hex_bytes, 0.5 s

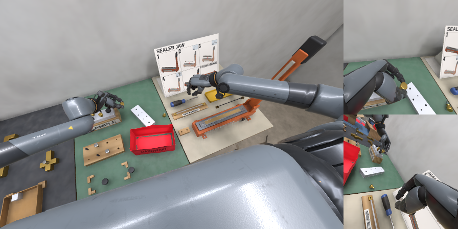R 106 542 441, -17 98 9, -87 -20 44, 0, tips 17 37 124, 24 56 125, 6 44 75, -13 40 67. L -264 560 380, 59 80 15, 47 -18 -86, 6, tips 16 -30 123, 25 -61 125, 6 -45 63, -14 -43 57. Base. Camera 718, 0 87 50, 100 0 0

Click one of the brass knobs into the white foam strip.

800800800800800800FFF8008008008008008008008008008008008008E2A21B266A9B41911FFF800800800800800800800800800800800800800800800
